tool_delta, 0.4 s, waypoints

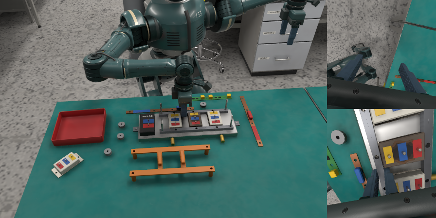R 47 743 807, 0 100 0, 4 0 -100, 14. L 479 573 1058, -3 100 -1, 1 -1 -100, 80. Base. Camera 780, -3 67 74, 100 4 0

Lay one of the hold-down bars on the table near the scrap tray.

R500500485500500500493 L500500500
